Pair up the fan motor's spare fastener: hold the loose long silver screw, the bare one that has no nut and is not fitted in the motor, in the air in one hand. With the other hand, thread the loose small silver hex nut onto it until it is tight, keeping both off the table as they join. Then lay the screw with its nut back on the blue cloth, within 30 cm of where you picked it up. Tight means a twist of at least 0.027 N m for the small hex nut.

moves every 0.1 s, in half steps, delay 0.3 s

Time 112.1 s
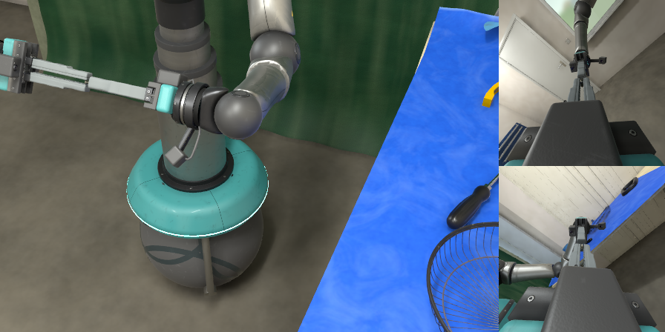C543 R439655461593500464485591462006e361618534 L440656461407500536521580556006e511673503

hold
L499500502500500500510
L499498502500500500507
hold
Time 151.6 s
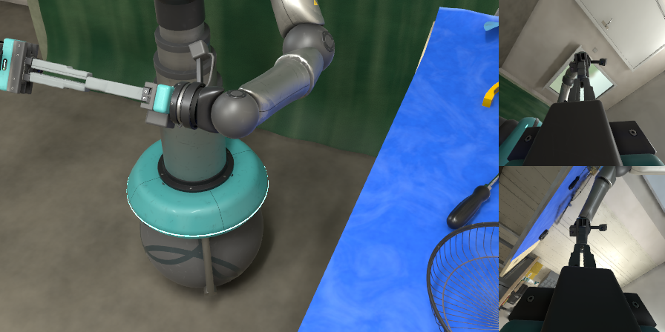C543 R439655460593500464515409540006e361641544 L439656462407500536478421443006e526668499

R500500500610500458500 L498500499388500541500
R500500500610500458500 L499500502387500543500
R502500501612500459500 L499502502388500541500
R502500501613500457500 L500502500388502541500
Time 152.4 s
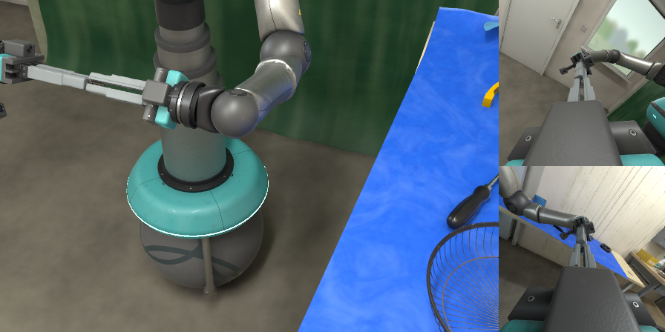C543 R439655460593500464465474410006e359628539 L439656462407500536532454583006e516673502

R500498500611500456500 L499502502388500541500
R501498498611500456500 L500502500388500541500
R500498500613500457500 L500502500387502543500
R500498500604500462500e509466482 L499502502396502538500
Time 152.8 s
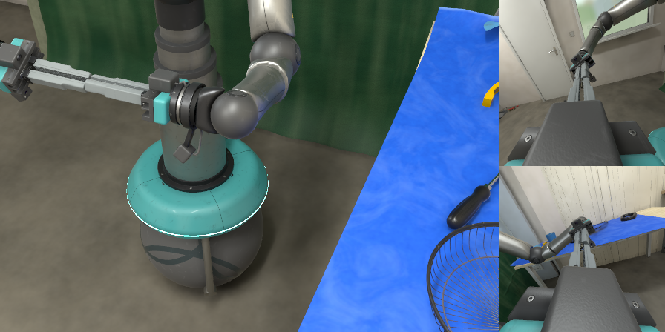C543 R439655461593500464470557424006e360622536 L439656462407500536533538586006e512674503

R500498500565500475500 L499500502433500524500e497500501
R501500498523500490500 L500502500475500509510
L499502502495500502507
R500500500500500500500
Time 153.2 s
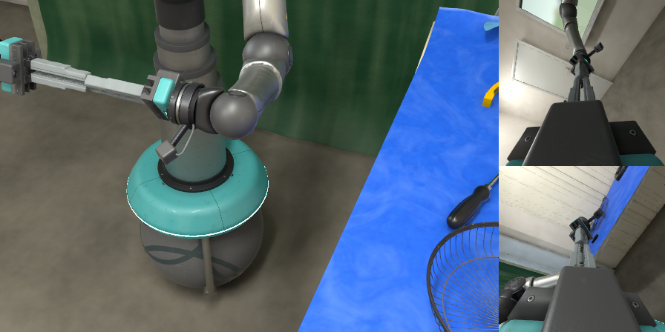C543 R439655461593500464491597479006e361616533 L439656462407500536516590540006e509674503

hold
R500500500494500503500 L500500500508500497500
R500500500455500517500 L500500500547500484500
R500502500413500533500 L500500500587500467500
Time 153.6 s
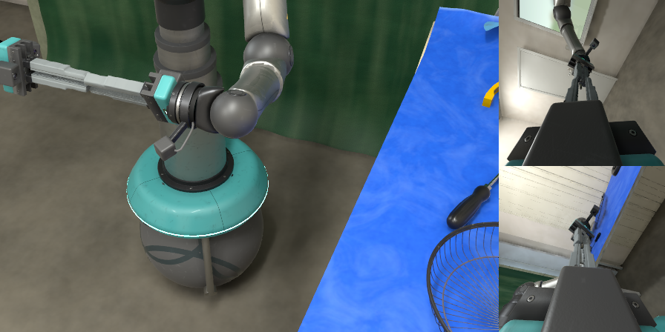C543 R439655461593500464492598481006e361617533 L439656462407500536515591538013e510674503

R500502500393500541500 L500500500607500459500
R500500500390500542500e495526513 L501500498610500458500
R500500500390500542500 L501500498610500458500
R500500500390500542500 L500498500610500458500
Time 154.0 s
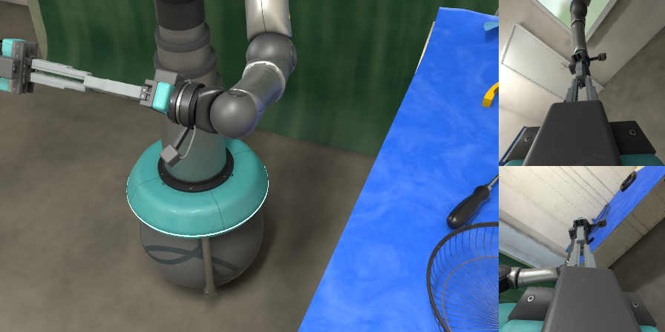C543 R439655460593500464475572435006e360621535 L439656462407500536530555578013e512674503

R500500500390500542500 L500500500611498456500
R498500499387500543500 L500500500613498457500
R500500500387500543500e500524509 L500500500613498457500
R501500498390500542500 L500500500612500459500
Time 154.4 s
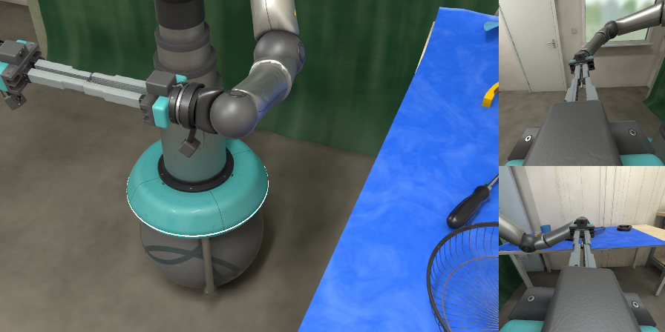C543 R439655460593500464464493407006e359627539 L439656462407500536535472590013e515672502

R501498498390500542500 L500498500612500459500
R500498500390500542500 L500498500612500459500
R500500500390500542500 L500500500613500457500
R500500500388500541500 L501500498611500456500
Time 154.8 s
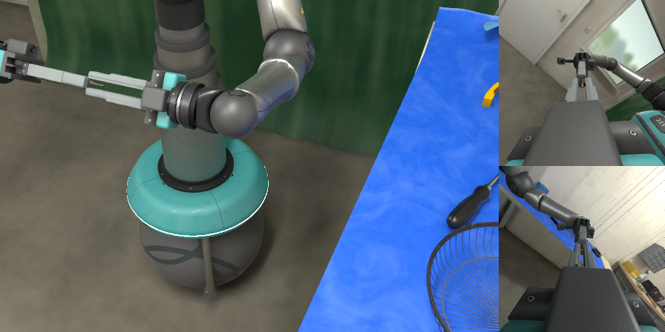C543 R439655460593500464479419445006e359633541 L439656462407500536515409538013e520671501

R500500500388500541500 L500500500610500458500
R500500500390500542500e505522507 L500500500612498459500
R502498501390500542500 L500500500612498459500
R502498501390500542500 L502498501612500459500
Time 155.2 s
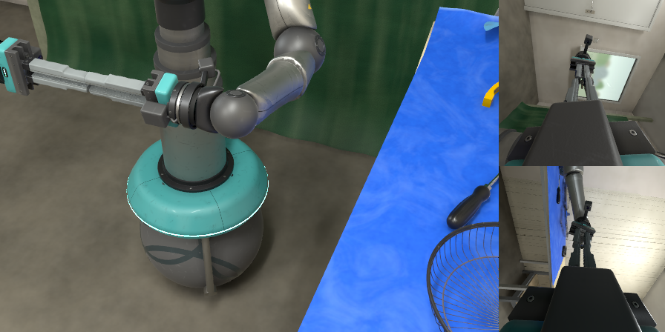C543 R439655460593500464509403523006e361640544 L439656462407500537484410459013e524668499

R500500500390500542500 L500498500610500458500
R500500500390500542500 L501500498611498456500
R500500500390500542500 L501502498613498457500
R500500500387500543500 L502500501612500459500
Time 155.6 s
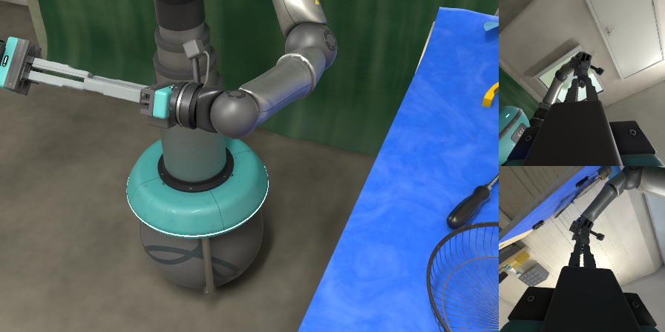C543 R439655460593500464533456584006e362646546 L439656462407500536465476410013e529665498

R500500500387500543500e513524505 L500500500612500459500
R500500500398500539500 L501500498604498462500
R502498501435500525500 L501500498565498475500
R502500501475500509500 L500500500525500491500
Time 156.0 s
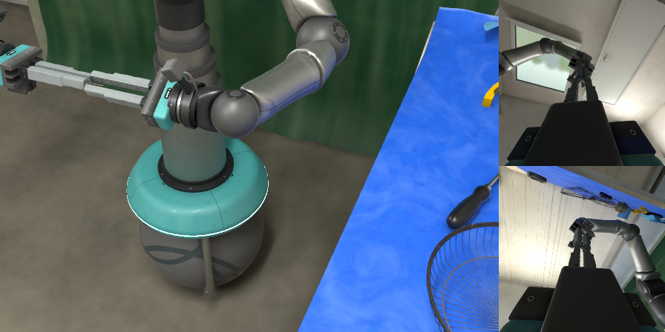C543 R439655460593500464533541585006e366652547 L439656462407500536471559425013e533661496

hold
hold
L500500500500500500487
hold
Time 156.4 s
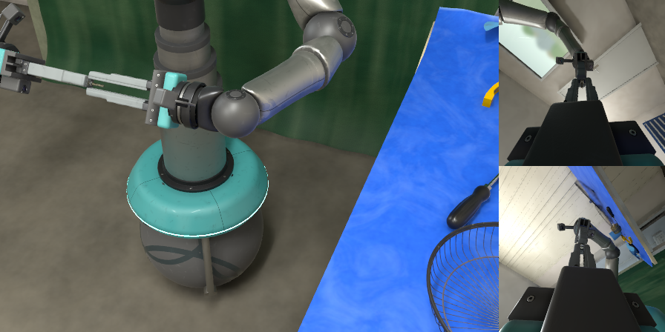C543 R439655461593500464527567569006e367654548 L439656462407500536479581446013e535659495

hold
hold
R498500499508500497500 L502498501492500503500
R498500499545500483500 L500498500453500516500
R498500499586500468500 L499500502413500533500
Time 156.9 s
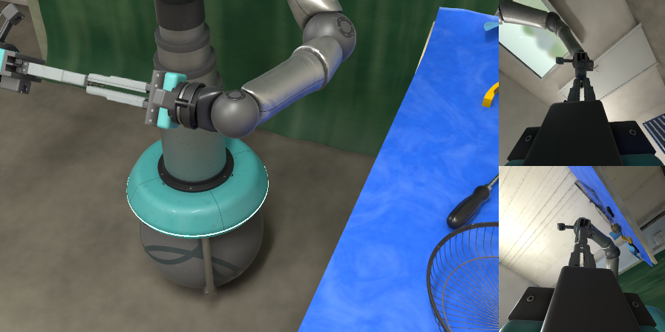C543 R439655461593500464527567569006e367654548 L439656462407500536479581446006e535659495

R498502499607500459500 L499500502393502541500e484518510
R498502499610500458500 L499500502390502542500
R501502498612500459500 L500500500388502541500
R500502500612500459500e484466492 L499500502387502543500
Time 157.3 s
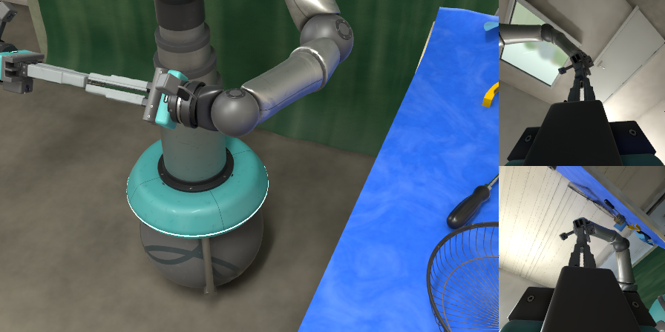C543 R439655461593500464534528590006e365650547 L439656462407500536469548418006e533662496

R500502500612500459500 L499498502387502543500
R500502500612500459500 L499500502389500544500
R501502498612500459500 L500500500389500544500
R500500500612500459500 L500500500387502543500
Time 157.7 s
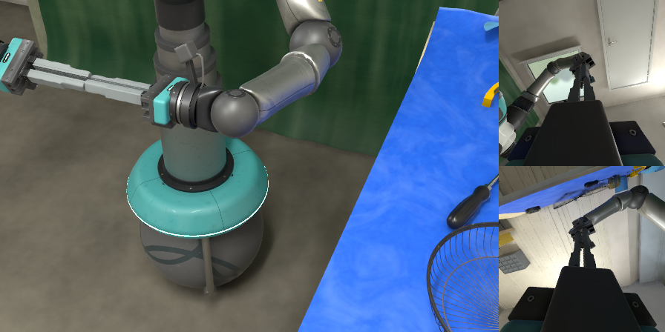C543 R439655460593500464530445578006e362644545 L439656462407500536466463413006e528666498

R500500500610500458500e492466489 L500500500388502541500
R500500500611500456500 L500500500390500542500
R500500500613500457500 L500500500389500544500
R500500500612500459500 L499502502387500543500
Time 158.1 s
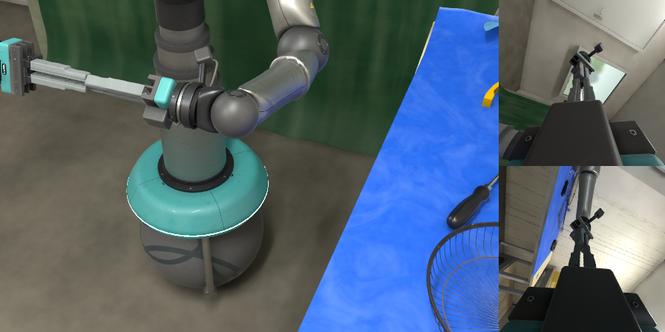C543 R439655460593500464504401510006e360638543 L439656462407500536489405470006e523670500

R500500500612500459500 L497502501388500541500
R500500500610500458500 L499502502388502541500
R502498501611500456500e499466484 L500500500388502541500
R502498501610500458500 L500502500388500541500
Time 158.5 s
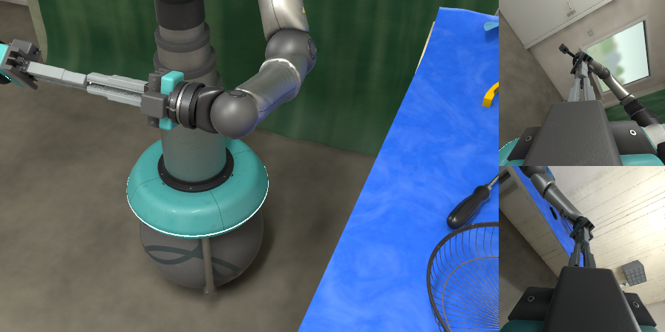C543 R439655460593500464475428435006e359632540 L439656462407500536519415549006e518672502

R502498501610500458500 L499502502387500543500
R500498500611500456500 L499502502387502543500
R500498500611500456500 L499502502388502541500
R500498500610500458500 L500502500388500541500
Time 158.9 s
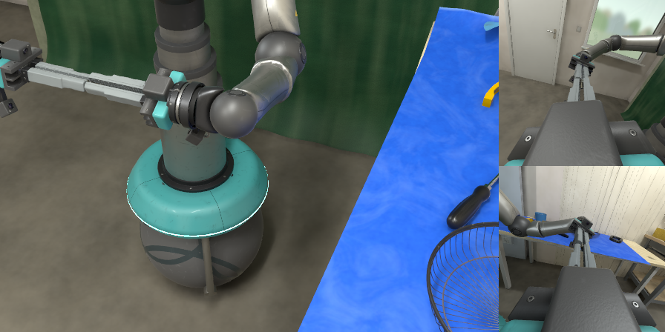C543 R439656460593500464464506407006e359625537 L439656462407500536535485592006e513674502

R500498500613498457500 L499502502387500543500
R500498500604500460500e510466480 L499502502396502540500
R501498498565500475500 L500500500433502524500
R501498498523500490510 L500500500
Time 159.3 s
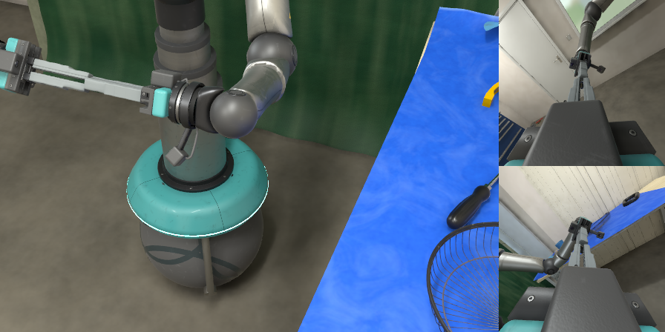C543 R439655461593500464478581445006e360619534 L439656462407500536527566570006e510674503

hold
R500500500500500500500 L499502502500500500500
hold
R502502501494500503500 L500498500508500497500
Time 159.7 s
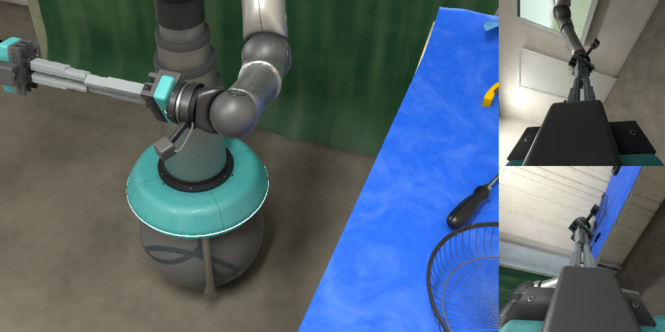C543 R439655460593500464493598481011e361616533 L439656462407500536515591538006e509674503

R500502500455500517500 L500498500545500483500
R500502500413500533500 L500498500586500468500
R499500502393500541500 L498500499607500459500
R499500502390500542500 L498500499610500458500
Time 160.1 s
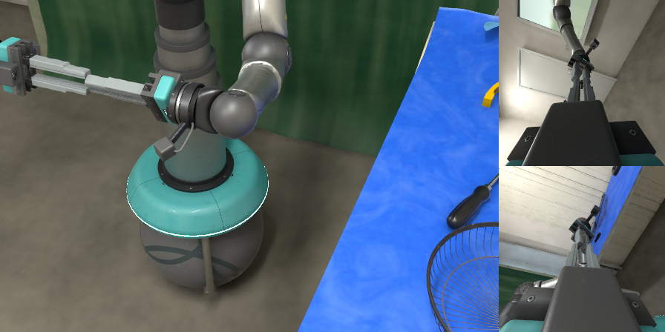C543 R439655460593500464490596475016e361617533 L439656462407500536517588544006e509674503

R498500499388500541500 L500500500611498456500
R498500499387500543500 L500500500613498457500
R498500499389500544500e496520512 L500500500612500459500
R498500499390500542500 L500500500610500458500
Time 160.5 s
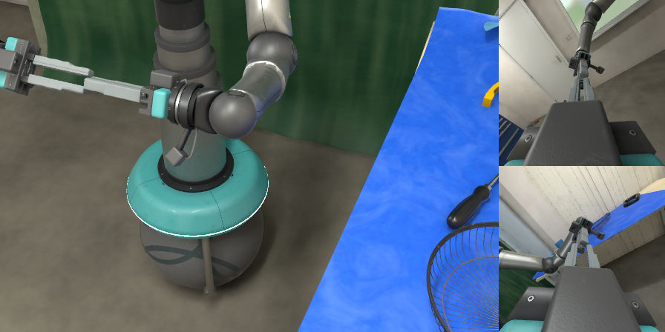C543 R439655461593500464468546417016e359624537 L438656462407500536535526590006e512673503

R500500500390500542500 L500498500610500458500
R497500501390500542500 L502498501613500457500
R497498501390500542500 L502500501613498457500
R498500499388500541500 L501500498610498458500
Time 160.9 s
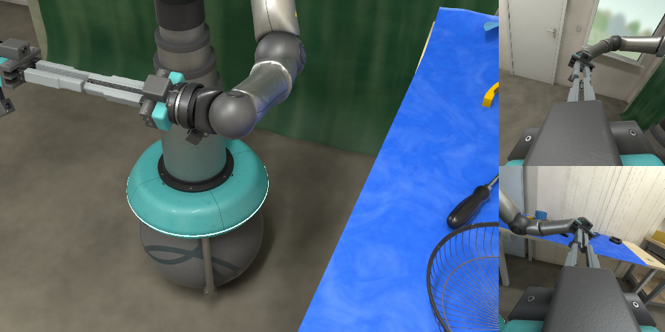C543 R438655460593500464467461414016e359630540 L439656462407500536530443577006e516673502

R500500500388500541500e503526511 L501500498610500458500e527486492
R500500500390500542500 L500500500612500459500
R500498500390500542500 L500500500612498459500
R499500502390500542500 L500498500612498459500
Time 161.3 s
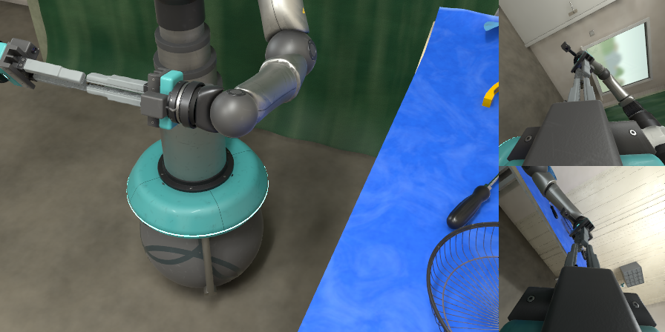C543 R438655461593500464490404473016e359636543 L439656462407500536503400508006e521670500

R497500501390500542500 L500500500613500457500
R500498500390500542500 L501500498612500459500
R500498500388500541500e510526507 L501500498610500458500
R499500502388500541500 L500500500610498458500
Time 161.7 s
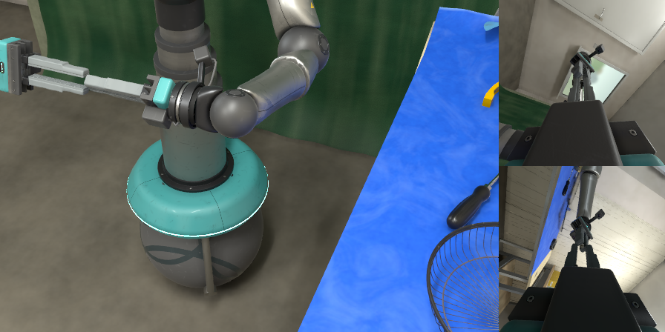C543 R438655461593500464520416550016e361642545 L439656462407500536475429434006e526668499

R499500502390500542500 L500500500613498457500
R499500502390500542500 L500498500612500459500
R500500500389500544500 L501498498612500459500
R500500500396500540500 L501500498604498460500
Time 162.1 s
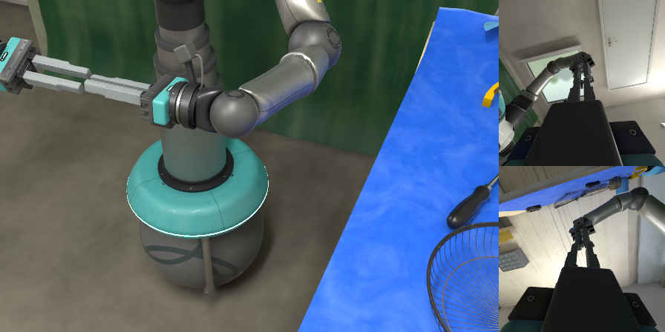C543 R438655461593500463536487592016e363648547 L439656462407500536464508407006e531664497

R500500500435500525500e508512502 L502500501566498473500
R500500500477500509500 L500500500525500491500
hold
R500500500
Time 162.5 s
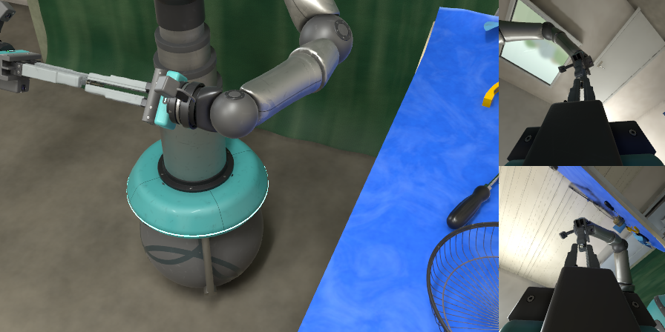C543 R438655461593500464528564572016e366654548 L439656462407500536478578442006e535660495

R500500500500500500500
hold
R501500498
R505502496
R506502497
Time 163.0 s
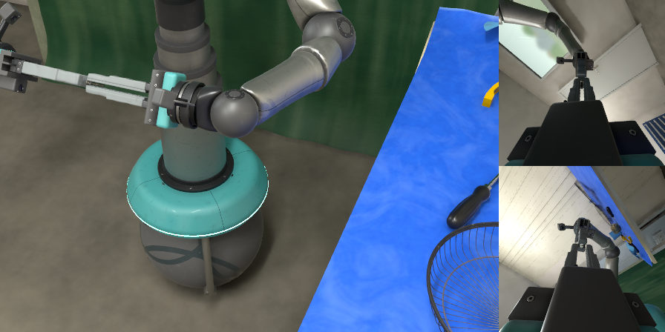C543 R438655461593500464527567569016e366653548 L439656462407500536479581446006e535659495

R506500497
hold
hold
hold
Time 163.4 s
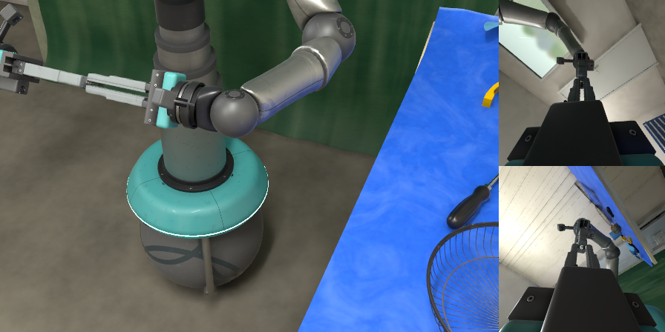C543 R439655460593500464527567569016e367654548 L439656462407500536479581446006e535660495

R500500500500500500484
hold
hold
hold
hold
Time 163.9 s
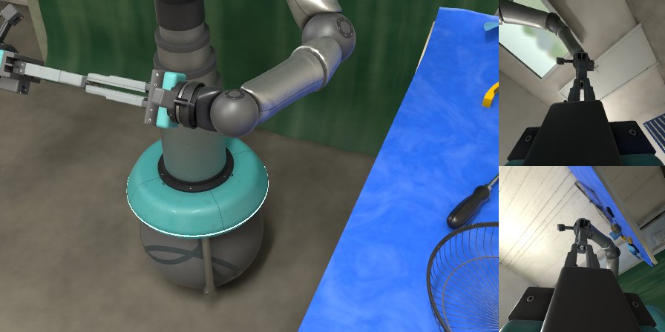C543 R439655460593500464527567569010e367654547 L439656462407500536479581446006e535660495

hold
R500500500523500490500 L500500500475500509500
R500500500568500474500 L499500502432500526500
R500502500598500463500 L499500502402500537500
R500500500610500458500 L497500501390502542500
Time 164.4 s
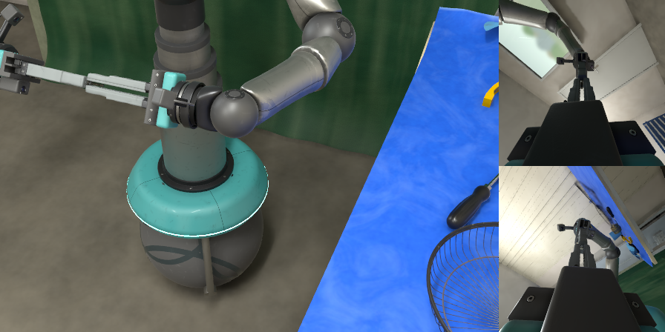C543 R439655460593500464527565570006e366653547 L439656462407500536478580444006e534660495

R500500500611500456500e484468492 L499500502388502541500
R500500500613500457500 L497500501387502543500
R500500500612500459500 L498498499387502543500
R500502500612500459500 L498500499390502542500
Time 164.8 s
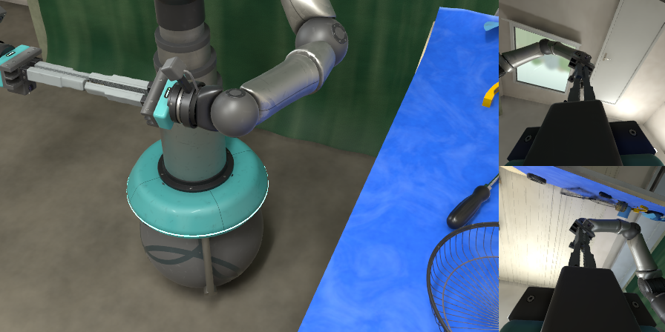C543 R439655460593500464536496593006e363648546 L439656462407500536464517408006e530665497

R502502501610500458500 L499500502390500542500e483512507
R502500501610500458500 L499500502387500543500
R501500498610500458500 L499498502387502543500
R501500498613500457500e492462485 L497500501387502543500
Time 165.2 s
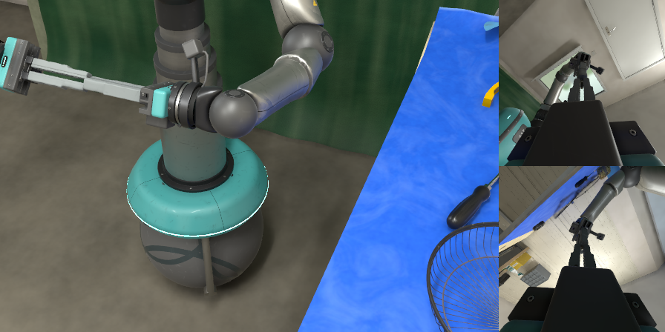C543 R439655460593500464522420556006e361642544 L438656462407500536472436429006e525668499

R501500498612500459500 L497500501390502542500
R500500500612500459500 L499500502390500542500
R500500500612500459500 L499500502387500543500
R501500498610500458500 L499500502387502543500
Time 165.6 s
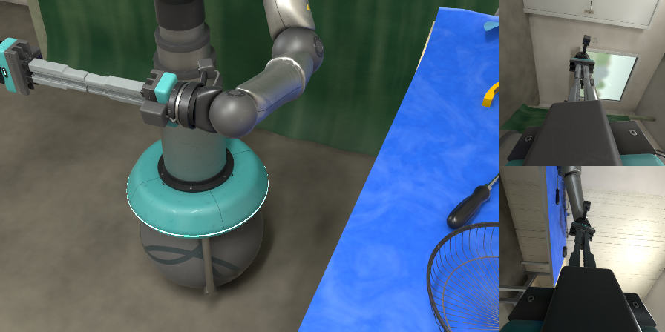C543 R439655460593500464492402480006e359635542 L438656461407500536500400500006e520670500

R501500498610500458500 L499500502387502543500
R501500498610500458500 L497500501390502542500
R500500500612500459500 L499500502390500542500
R501500498613500457500e504468484 L499500502387500543500
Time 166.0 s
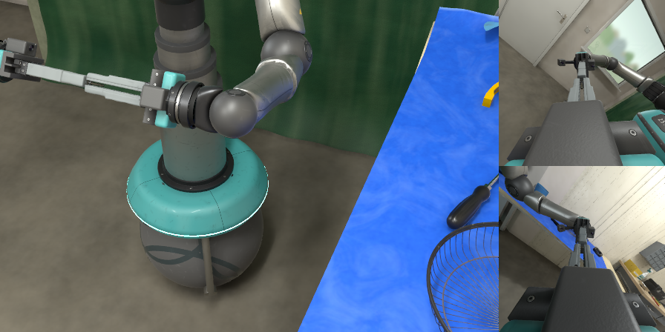C543 R439655460593500464468454417006e359629539 L439656462407500536528436572006e516672501

R503500499611500456500 L499500502387500543500
R501500498610500458500 L498500499387502543500
R500502500612500459500e507466481 L497502501389502544500
R502500501612500459500 L498500499390500542500
